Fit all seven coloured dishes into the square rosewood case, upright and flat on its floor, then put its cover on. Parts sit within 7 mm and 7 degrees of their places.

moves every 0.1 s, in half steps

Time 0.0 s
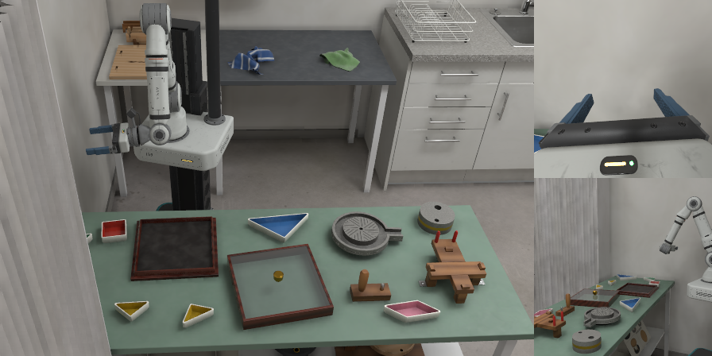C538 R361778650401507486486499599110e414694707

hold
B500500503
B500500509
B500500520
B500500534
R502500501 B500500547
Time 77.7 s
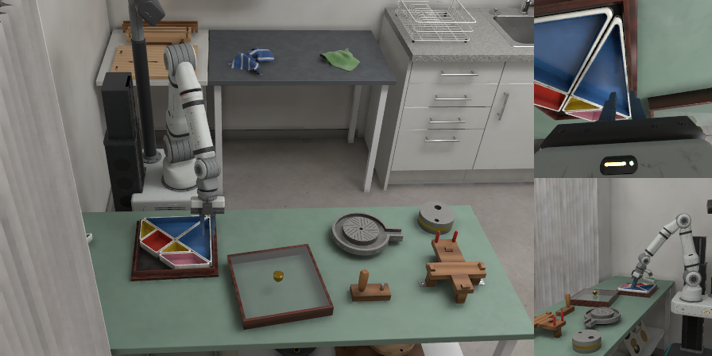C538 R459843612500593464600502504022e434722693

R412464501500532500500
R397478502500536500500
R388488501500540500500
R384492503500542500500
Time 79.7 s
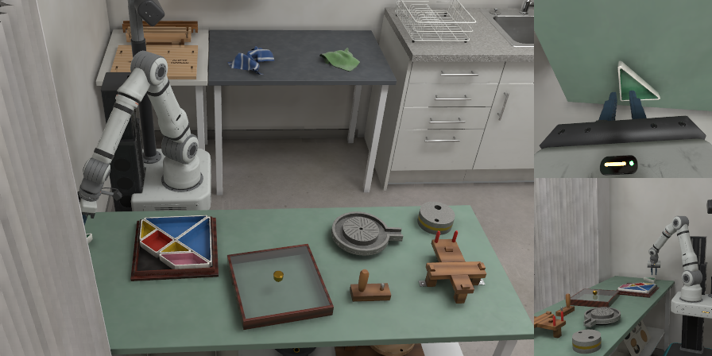C538 R352840614464593489528500404022e410726683

R461516500499512502500
R478514500
R492508497
hold
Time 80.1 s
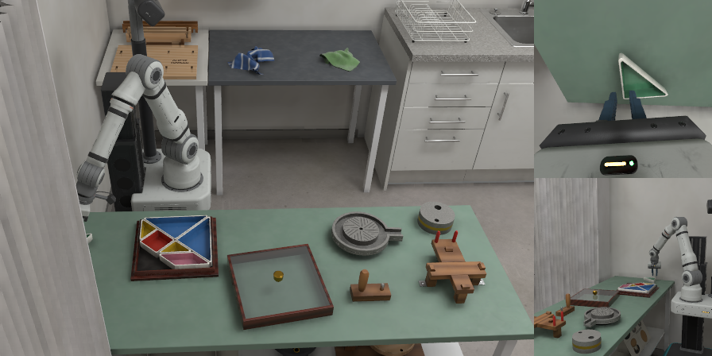C538 R348842614464593491525500403022e407728680

hold
hold
R496514499
R489530498500502500500
R485542497
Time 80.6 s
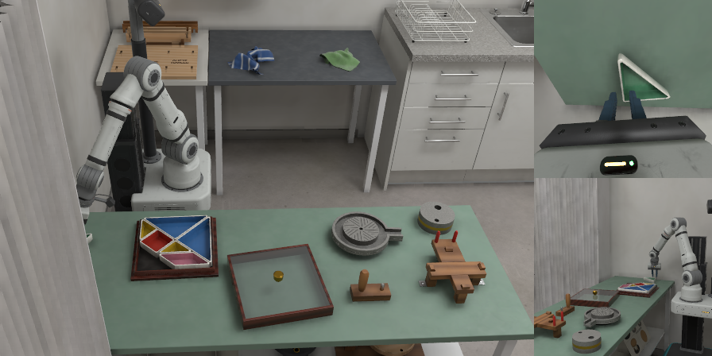C538 R347845613464593491524500403022e405729678

R483542496
R487534498
R489522498
R496510499
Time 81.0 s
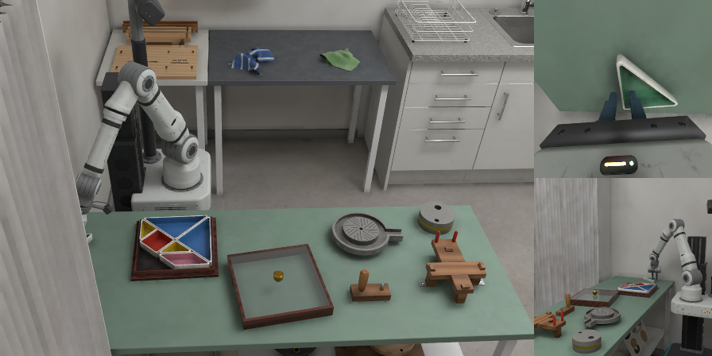C538 R344852613464593491524500403022e401731673

hold
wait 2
R500500500500500500478
hold
hold
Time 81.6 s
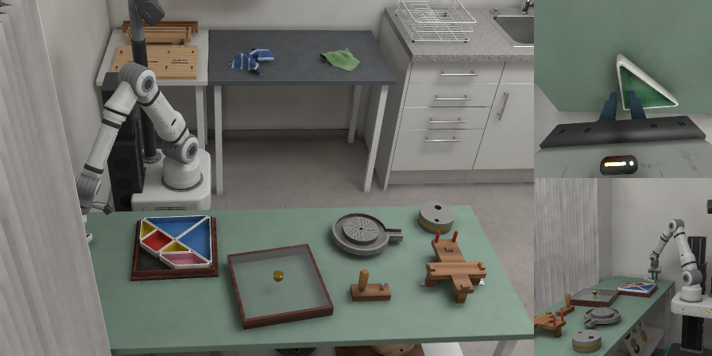C538 R344852613463593491524500403017e401732673

hold
hold
hold
R503490499500498500500
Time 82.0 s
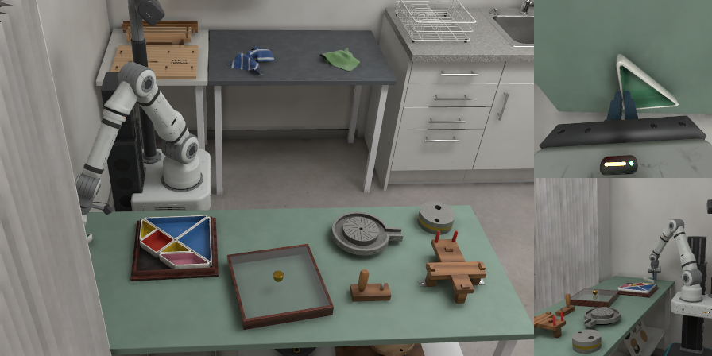C538 R344852613463593491524500403005e401732673

R507476497500496500500
R521458490500486500500
R543448479500472500500
R565446469500458500500
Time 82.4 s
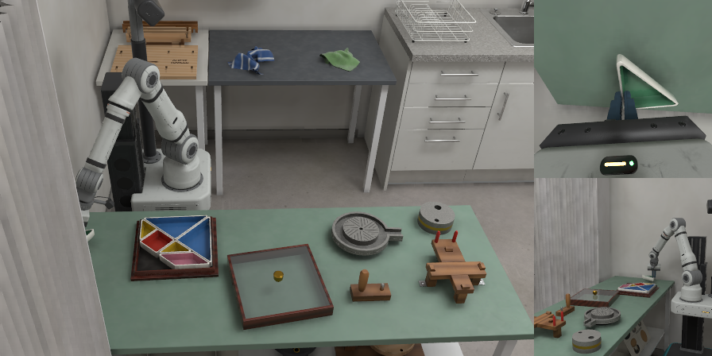C538 R347847611464593489530500405004e405729677

R579454462500448500500
R586464459500444500500
R589472459498442499500
R590476460498442499500
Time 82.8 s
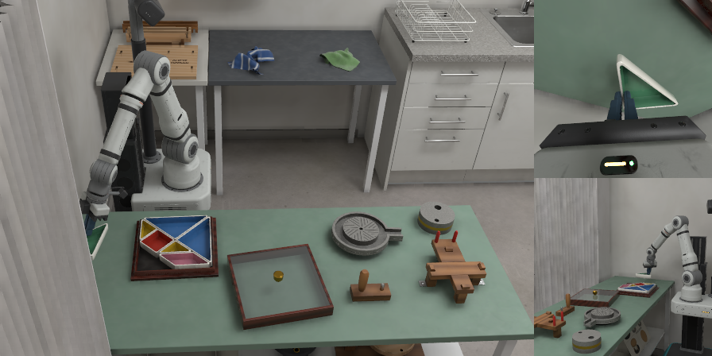C538 R365838603471593475566500424004e413725684

R589480459498440499500
R589484459500440500500
R590486460500442500500
R590488460501442498500
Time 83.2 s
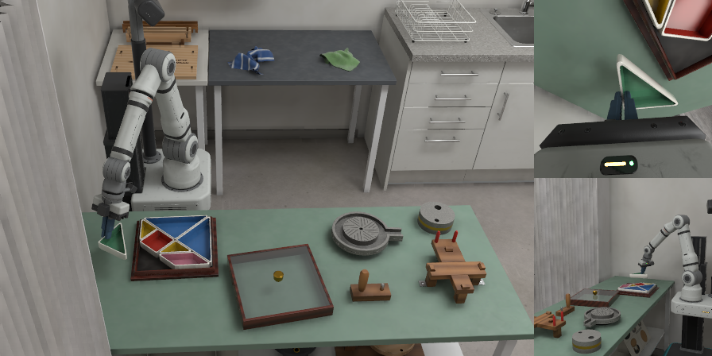C538 R383834596483593466590501457004e417724686

R590492460499442497500
R585500464499444497500
R577506468498450499500
R564514473498458499500
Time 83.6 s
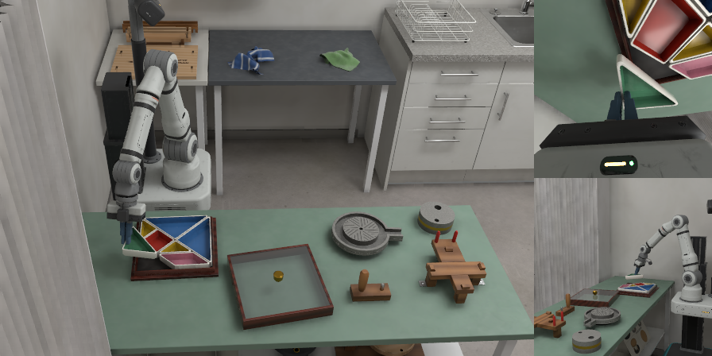C538 R400834589497593462600500493004e419725684

R548524479501468498500
R532528488501480498500
R516524494500490500500
R506514499
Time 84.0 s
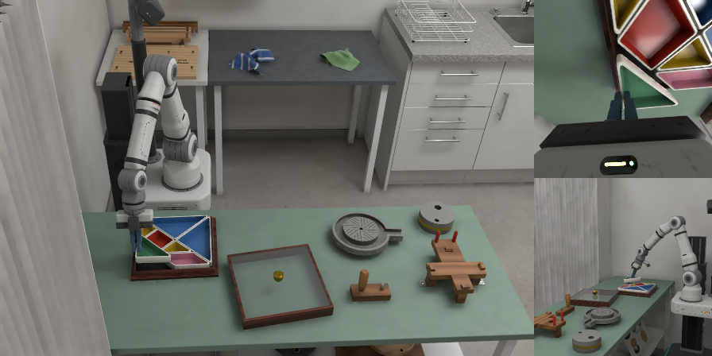C538 R407838586504593463600500509004e420726679

R500508500
hold
R500500500
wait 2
R500502500499500497500
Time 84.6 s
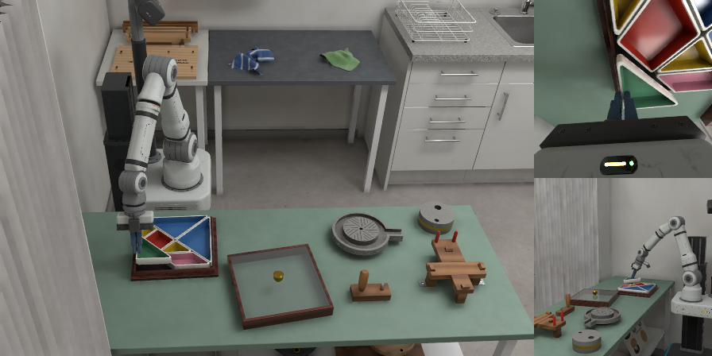C538 R407840586504593462600500510004e419726678

R500506500501500496500
R499510502499500494500
R499510502
R499510502
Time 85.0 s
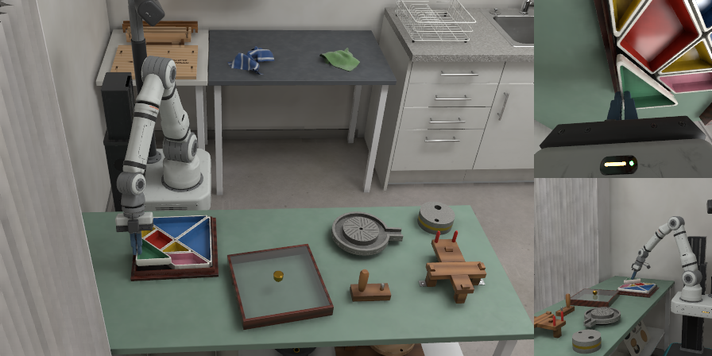C538 R407842586506592462599497510004e419727677

R500510500
R500512500
R500512500
R500512500
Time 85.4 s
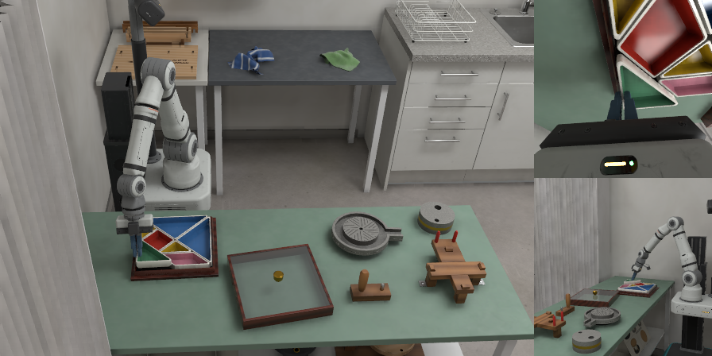C538 R407844586506592462600497510004e418727676

R500510500
R500510500
R500510500
R502512501
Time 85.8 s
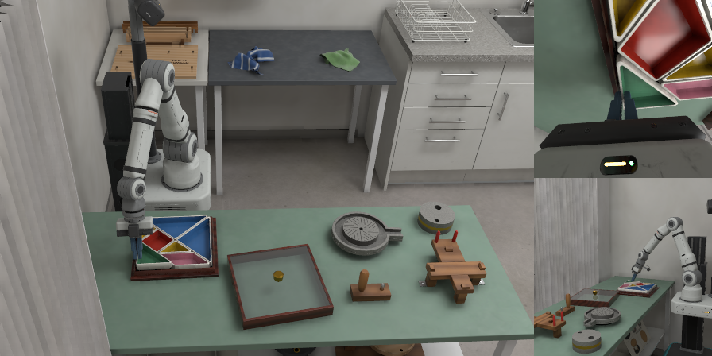C538 R407846586506592462600497510004e418728674

R502512501
R500512500
R500510500
R500506500
